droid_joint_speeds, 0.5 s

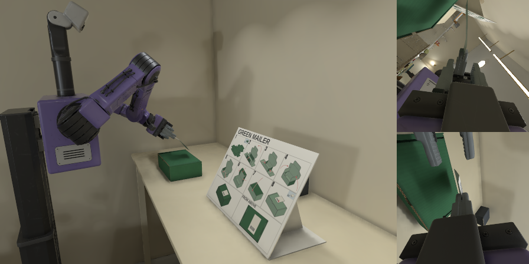R joints 128 -6 61 106 -85 -86 58, 493 74 189, 79 -8 -61, 61 -7 79, 0. L joints 96 58 57 89 37 -81 34, 503 157 187, -9 -100 -2, 63 -7 77, 35. Torso joints 823. Base. Camera 25 -1150 476, 44 88 -21, 89 -45 -4

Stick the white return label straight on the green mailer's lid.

[0.00, 0.00, 0.00, 0.00, 0.00, 0.00, 0.00, 0.99, 0.36, -0.03, -0.30, 0.11, -0.38, 0.39, 0.57, 0.43, 0.000, 0.000, 0.000, 0.000]
